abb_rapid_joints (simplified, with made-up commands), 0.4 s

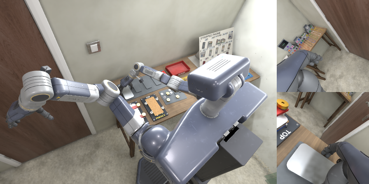R joints 2 60 -37 27 67 -69 -73, 631 -31 885, 0 0 -100, 20 98 0, 83, tips 15 -2 124, 24 96 126, 7 96 126, -10 40 66, -22 39 60. L joints 10 107 44 73 -73 -107 -26, 423 528 1367, 0 0 -100, -59 -80 0, 96, tips 15 12 123, 21 -106 124, 4 -106 125, -13 -107 122, -28 -104 102. Torso joints 658. Base. Camera -26 409 1919, 45 -39 -80, -62 -79 4
T_ROB_R: MoveAbsJ [1.8,60.3,-37.2,27.1,67.4,-68.9,-73.3], v10, fine, tool0;
T_ROB_R: g_MoveTo 83.2;
T_ROB_R: Set_thumb [15.2,-2.3,124.1];
T_ROB_R: Set_index [23.6,95.8,125.5];
T_ROB_R: Set_middle [6.6,95.9,125.5];
T_ROB_R: Set_ring [-10.1,40.4,65.9];
T_ROB_R: Set_little [-21.6,39.0,59.6];
T_ROB_L: MoveAbsJ [9.7,107.3,43.7,72.9,-73.2,-106.8,-26.0], v10, fine, tool0;
T_ROB_L: g_MoveTo 96.0;
T_ROB_L: Set_thumb [15.1,12.0,123.1];
T_ROB_L: Set_index [21.1,-105.7,124.2];
T_ROB_L: Set_middle [4.0,-106.2,125.3];
T_ROB_L: Set_ring [-12.5,-106.9,121.5];
T_ROB_L: Set_little [-28.1,-104.4,102.2];
Set_torso [657.6];
Set_base [0.0,0.0,0.0];

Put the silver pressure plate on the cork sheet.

T_ROB_R: MoveAbsJ [1.1,60.9,-36.9,25.2,67.7,-68.3,-74.5], v20, fine, tool0;
T_ROB_R: g_MoveTo 72.1;
T_ROB_R: Set_thumb [15.2,4.6,124.1];
T_ROB_R: Set_index [23.6,91.8,125.6];
T_ROB_R: Set_middle [6.6,90.9,125.5];
T_ROB_R: Set_ring [-10.2,40.3,65.9];
T_ROB_R: Set_little [-21.1,39.2,59.3];
